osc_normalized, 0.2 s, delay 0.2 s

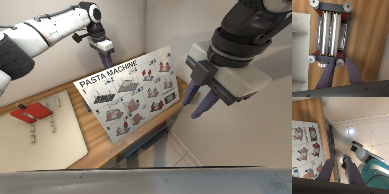R 300 -139 230, 0 0 -100, -95 -32 0, 37. L 629 201 121, 0 0 -100, 64 77 0, 35. Base. Camera 145 -1 492, 61 -1 -80, -2 -100 0

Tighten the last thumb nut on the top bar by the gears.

[0.000, 0.000, 0.000, 0.000, 0.000, 0.000, 0.43, 0.000, 0.000, 0.000, 0.000, 0.000, 0.000, 1.00, 0.000, 0.000, 0.000]
